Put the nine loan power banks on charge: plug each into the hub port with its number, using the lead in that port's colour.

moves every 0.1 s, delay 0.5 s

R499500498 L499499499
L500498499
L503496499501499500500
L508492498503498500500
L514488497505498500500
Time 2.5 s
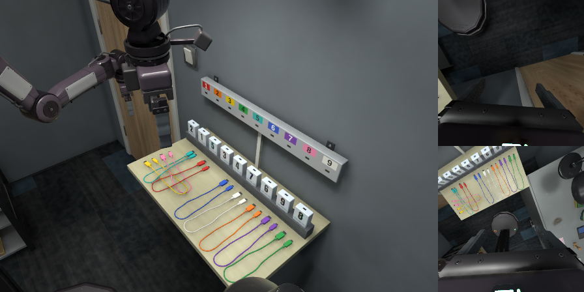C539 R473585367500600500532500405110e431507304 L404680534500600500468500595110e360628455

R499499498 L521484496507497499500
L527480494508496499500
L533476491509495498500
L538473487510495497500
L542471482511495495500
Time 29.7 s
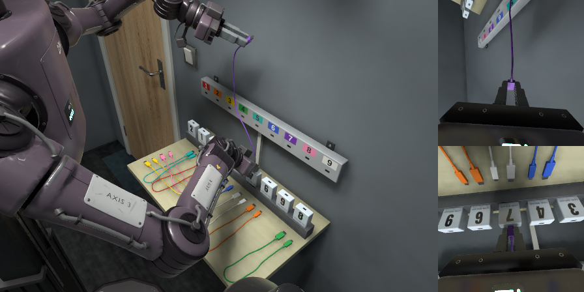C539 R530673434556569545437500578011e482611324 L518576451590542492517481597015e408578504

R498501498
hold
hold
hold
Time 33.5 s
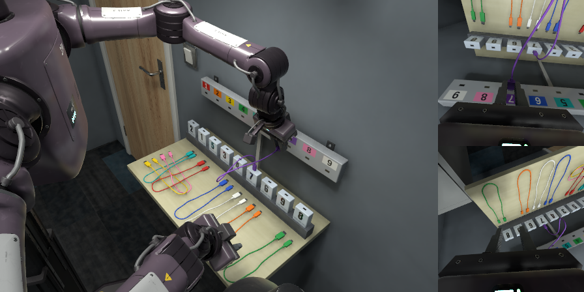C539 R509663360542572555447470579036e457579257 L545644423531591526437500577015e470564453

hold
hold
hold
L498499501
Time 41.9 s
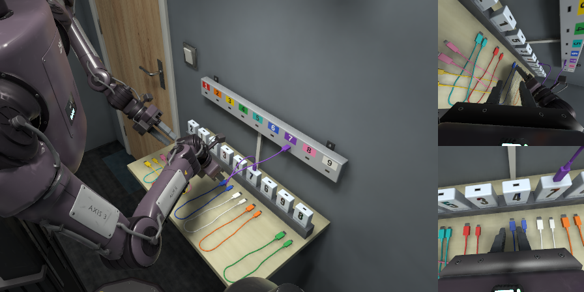C539 R501689439539586533562502422023e459628333 L459664455572566479558425468036e373561503

L500499497
R500499496 L500499496
L500499497
hold
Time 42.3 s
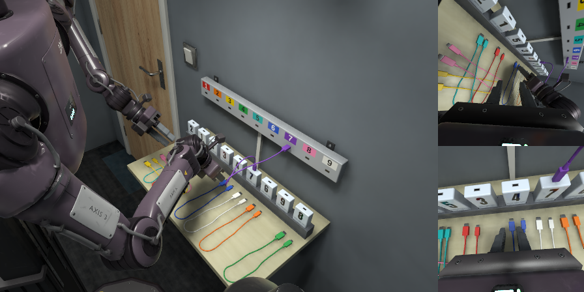C539 R501689439539586533562501422023e459628333 L459664455572566479558426467036e373561503

hold
R501504501500500500505
R503510502499499500500
R505515502
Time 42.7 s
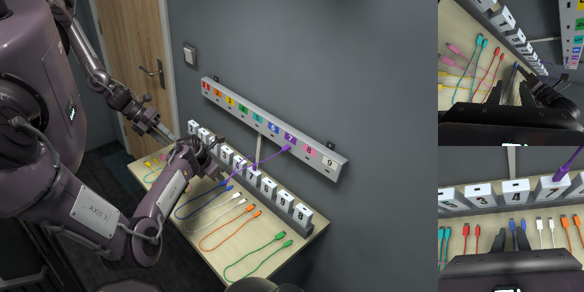C539 R501689438540586533562501422023e459628332 L459664455573566479558426467036e374561503

R505516502
R504514502
R503510501
R501505500
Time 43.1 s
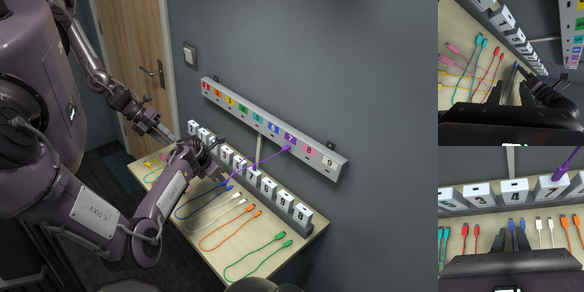C539 R501690438539586533562501422023e459628334 L459664455573566479558426467036e374561503

hold
hold
R500499499500499499472
hold
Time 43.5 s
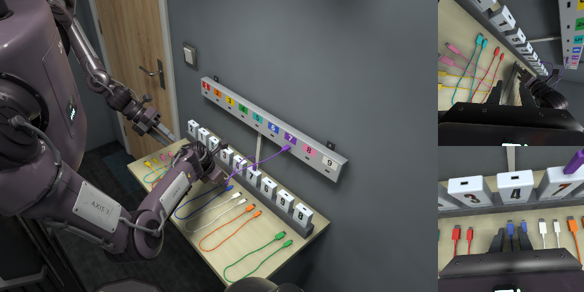C539 R503697440539586532563501422028e459627337 L460664455572566479558426467036e374561503

R499499499500500500500
hold
hold
hold
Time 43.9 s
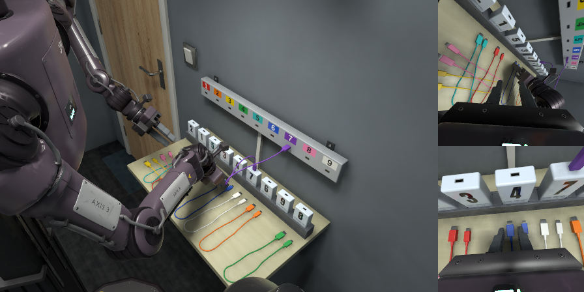C539 R504698440539586532563501422028e459627337 L459664455573566479558426467036e374561503

hold
hold
R499490498
R498480498501501500500
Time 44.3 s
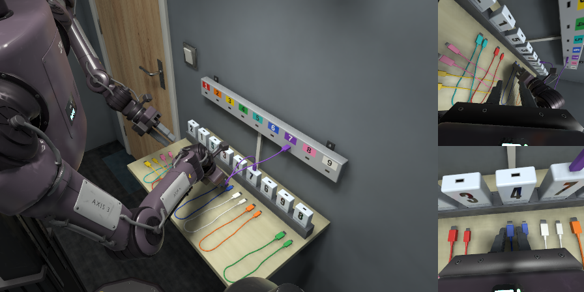C539 R504698440539586532563500422015e459627338 L459664455573566479558426467036e374561503

R496469497504506501500
R492459496509512501500e499503486
R488452493514518502500
R486448492517522502500
R487447491518524503500
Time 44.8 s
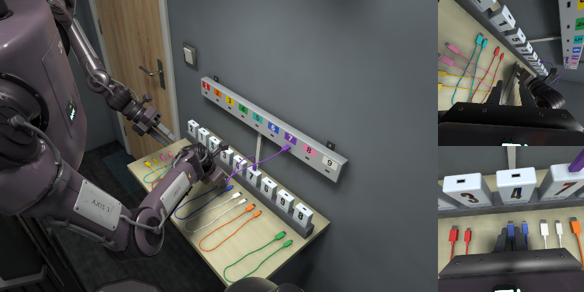C539 R504695440539586533563500422015e459627336 L459664455573566479558426467036e374561503

R488447489519523505500
R490447485518520507500
R491449481515518508500
R495451476513516509500
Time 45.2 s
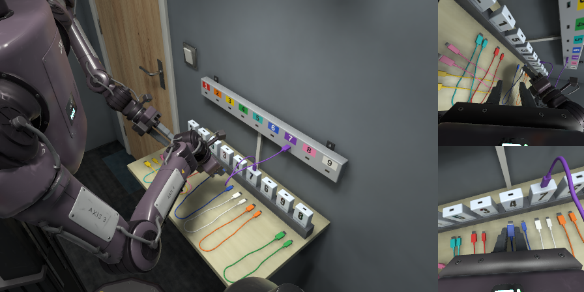C539 R500677438544581537545515412015e458629327 L459664455573566479558426467036e374561503

R497452472511514510500
R499454469508512511500
R501456467506510512500
R502458465505509512500
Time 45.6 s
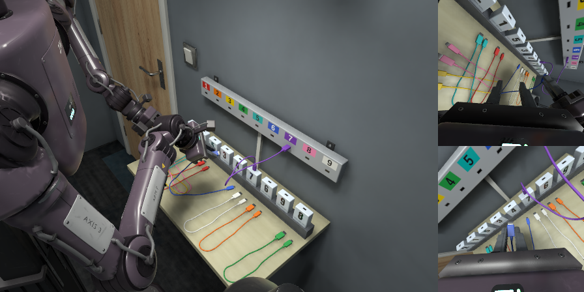C539 R495654433551575543514542410015e458629321 L459664455573566479558426467036e374561503

R502458466504509512500
R502460471503507510500e499502517
R502463479502505507500e506499519
R501469487501503504500e513495517
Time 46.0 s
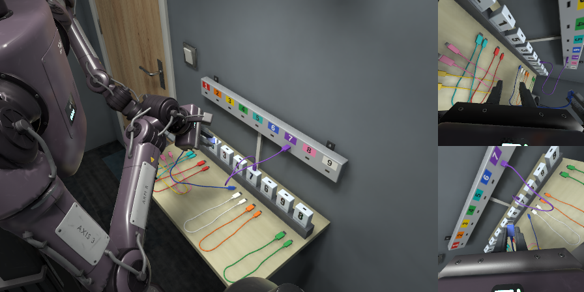C539 R494633421547576544488555418015e453631318 L460664455573566479558426467036e374561503

R501474494500502502500
R502478498
R502479500
R503478500502501499500
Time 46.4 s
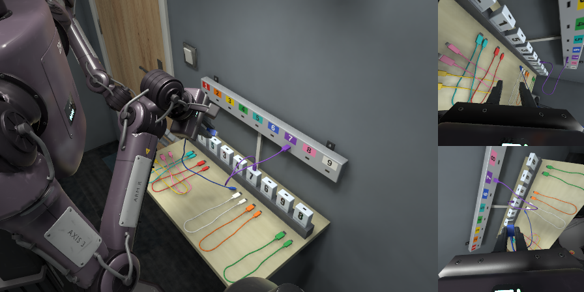C539 R495616408539581545470557423015e451632324 L459664455573566479558426467036e373561503

R504477501502502498500e490500528 L499499498500500500496
R505472499504504497500e479503536 L500499496502502500500
R505466499507508495500e491497528 L501500494505506498500
R507460498510511492500e510492514 L504500490509512496500
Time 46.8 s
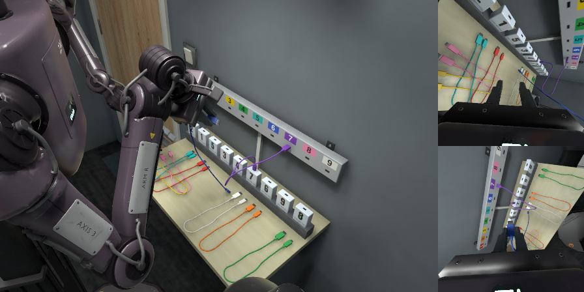C539 R496605406538582544466556424015e458629330 L460664455573566479558426467036e374561503

R508456497513512491500 L507500485513517495500
R508455496515512491500 L510499481517521493500
R507457497515512491500 L510499478520524491500
R506464499513509493500 L510500476522525489500
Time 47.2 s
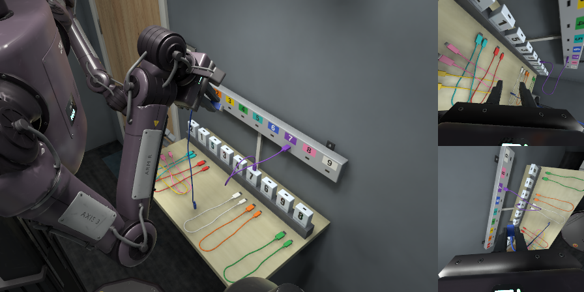C539 R498595406541579545465559428015e454629339 L460664454572566479558426465036e374561503

R505473500510506495500 L510501475523525487500
R504484500506504496500 L509504472525522484500
R504493500 L508507467528518481500e534540497
R503499500 L506509466527513480500
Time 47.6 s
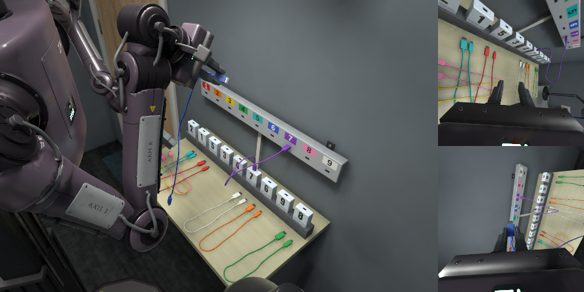C539 R502575406561562550462578449015e466622341 L463665448572564473536433435032e379565504

R501500499 L502509469524507481500
R500499498 L500508475519502484500
R499499498 L499506481514500488500
L500503489509500493500
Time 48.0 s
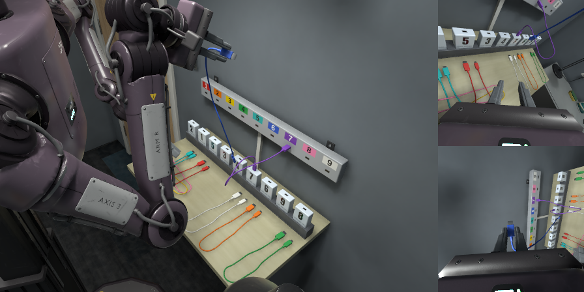C539 R504565406569551551464586463015e472618341 L468666437575559471497459409032e392576505

hold
L500499499501500499500
hold
hold
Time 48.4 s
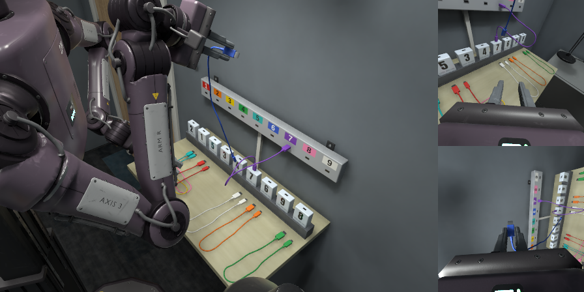C539 R506565407569551551464586463015e471618341 L470670424586547481481494402032e402598497

hold
hold
hold
hold
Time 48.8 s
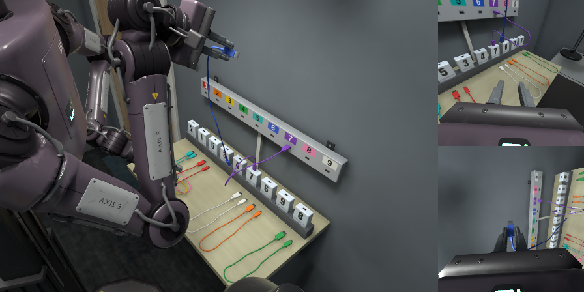C539 R505565407569551551464586463015e472618341 L470671423588544483481500402032e403600495

hold
hold
hold
hold
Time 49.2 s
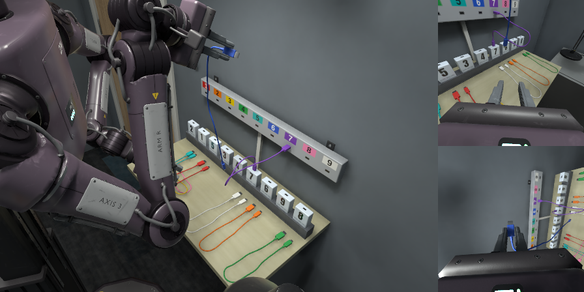C539 R505565407569551551464586463015e471618341 L470671423588544483481500402032e403600495

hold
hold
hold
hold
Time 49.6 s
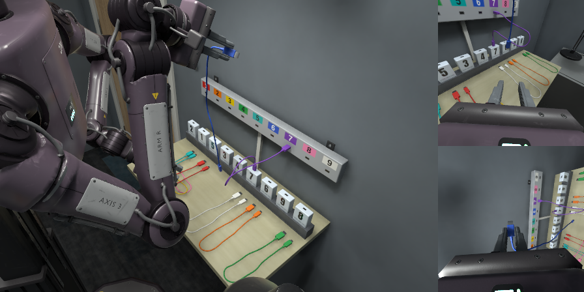C539 R505565407569551551464586463015e471618341 L470671423588544483481500402032e403600495

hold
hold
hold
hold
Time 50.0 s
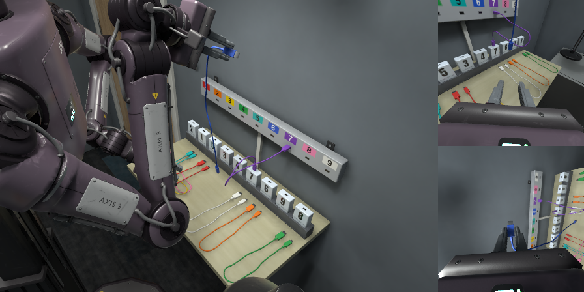C539 R505565407569551551464586463015e471618341 L470671423588544483481500402032e403600495

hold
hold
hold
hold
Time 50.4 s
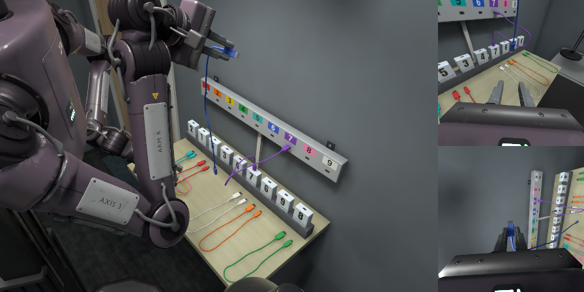C539 R505565407569551551464586463015e471618341 L470671423588544483481500402032e403600495

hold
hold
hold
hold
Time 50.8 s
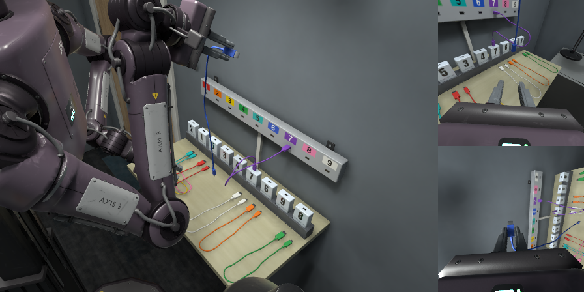C539 R505565407569551551464586463015e471618341 L470671423588544483481500402032e403600495

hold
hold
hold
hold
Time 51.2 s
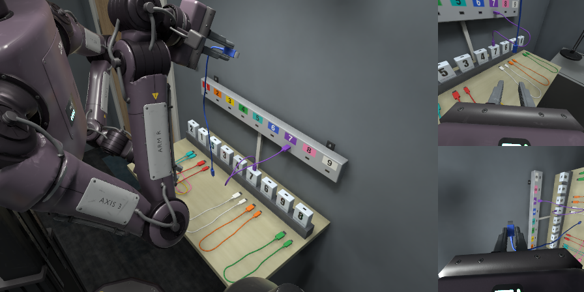C539 R505565407569551551464586463015e471618341 L470671423588544483481500402032e403600495

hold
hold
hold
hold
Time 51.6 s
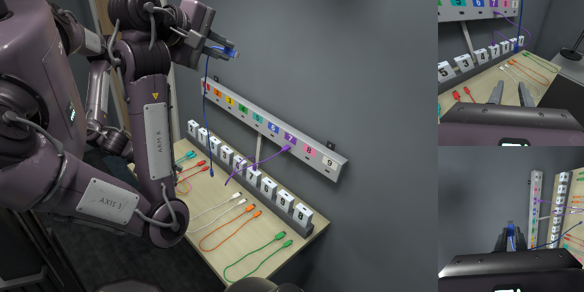C539 R505565407569551551464586463015e471618341 L470671423588544483481500402032e403600495

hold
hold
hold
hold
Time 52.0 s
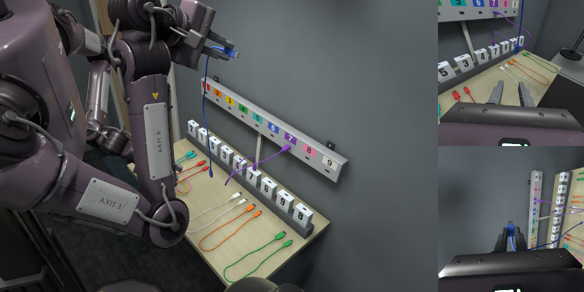C539 R505565407569551551464586463015e471618341 L470671423588544483481500402032e403600495

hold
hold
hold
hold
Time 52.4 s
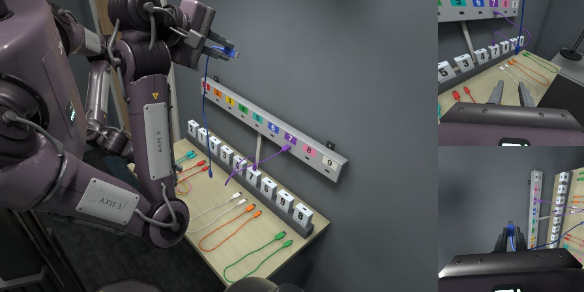C539 R505565407569551551464586463015e471618341 L470671423588544483481500402032e403600495

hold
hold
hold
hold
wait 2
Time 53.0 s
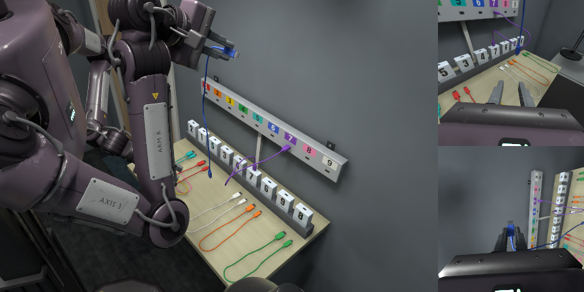C539 R505565407569551551464586463015e471618341 L470671423588544483481500402032e403600495

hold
L506496495501500502500
L515493492502500504500
L525488488503499507500
L531485486504498509500
L534485485504499508500
L533487487503499506500e525494498
L527491491502499504500
L519495495
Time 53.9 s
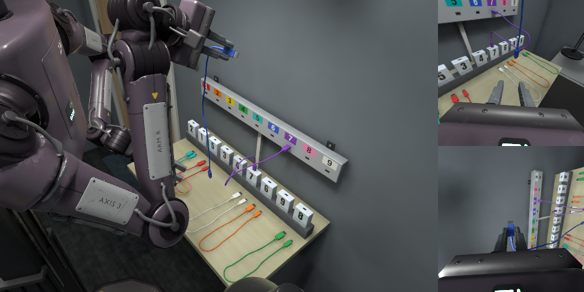C539 R505565407569551551465586463015e471618341 L476668420586549485482502402032e406599496

L509497498
L502498499
hold
L499500498
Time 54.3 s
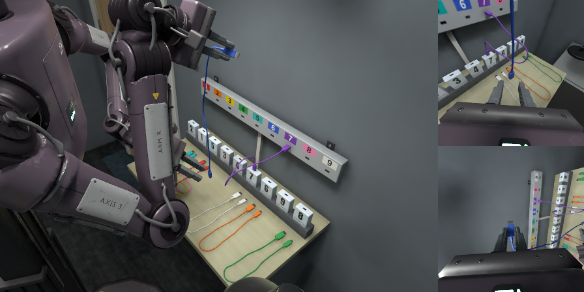C539 R506565407569551551464586463015e472618341 L491663415581558489484504401032e416598494

hold
hold
hold
hold
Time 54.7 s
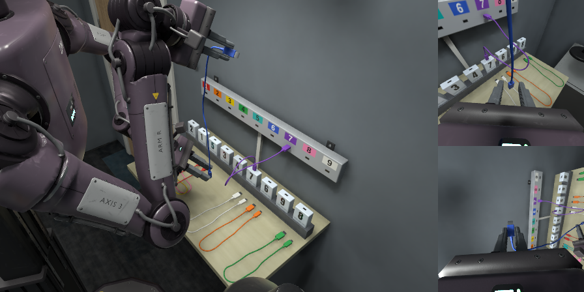C539 R505565407569551551465586463015e472618341 L493662415580558489484505401032e417598494

hold
L497499498
hold
hold
L499500499
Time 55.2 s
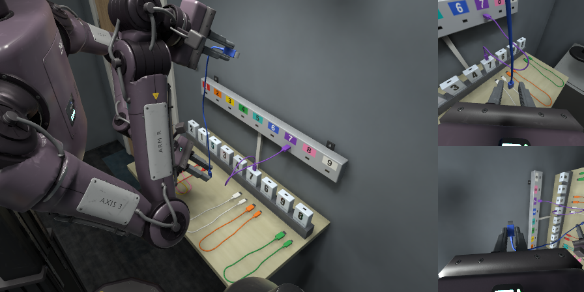C539 R505565407569551551464586463015e472618341 L494662415580558489484504401032e417598494

hold
Le505497500
Le514491500
L500499498e520487500
Le522486499
Le522485498
